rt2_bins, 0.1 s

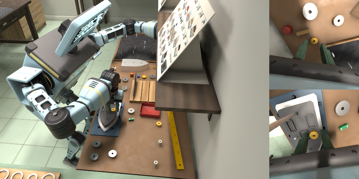R 446 -98 63, 0 0 -100, 96 29 0, 35. L 570 503 60, 0 -1 -100, -98 20 0, 36. Base. Camera 865 -768 862, -31 70 -65, 92 39 -1

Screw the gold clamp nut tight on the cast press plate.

0 128 128 128 128 128 164 173 128 128 128 128 128 128 171 128 128 128
